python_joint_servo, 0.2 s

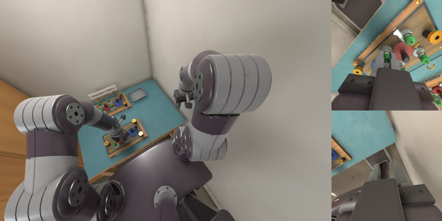R joints 31 -18 22 130 0 47 -13, 244 -302 247, 0 0 -100, -31 -95 1, 36. L joints -24 15 38 112 1 14 149, 325 68 66, 0 0 -100, 81 58 0, 18. Torso joints 702. Base. Camera 0 -37 763, 44 -28 -85, -54 -84 0
right.servo_j([0.544, -0.323, 0.387, 2.266, -0.009, 0.812, -0.225])
right.gripper.move(0.036)
left.servo_j([-0.428, 0.268, 0.670, 1.961, 0.013, 0.239, 2.604])
left.gripper.move(0.018)
torso.move(0.702)
base.move(0.000, 0.000, 0.000)

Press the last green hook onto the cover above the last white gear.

right.servo_j([0.545, -0.323, 0.387, 2.267, -0.008, 0.811, -0.225])
left.servo_j([-0.428, 0.269, 0.670, 1.961, 0.012, 0.241, 2.605])
left.gripper.move(0.000)
